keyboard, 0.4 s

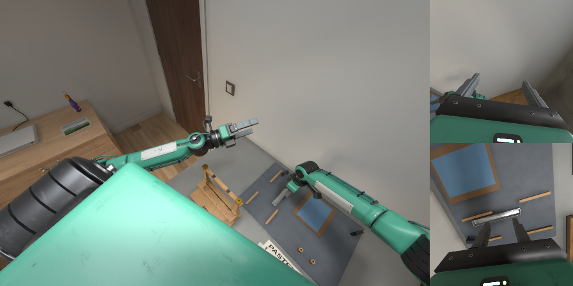R 397 790 325, 3 100 -3, -82 1 -57, 50. L 135 401 410, 95 -20 24, -7 -89 -44, 97. Base. Head 32 50. Camera 934, 0 77 64, 100 0 0

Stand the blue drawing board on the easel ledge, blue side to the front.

R> s1 L> r1 s1 B 47 -73 -11.8
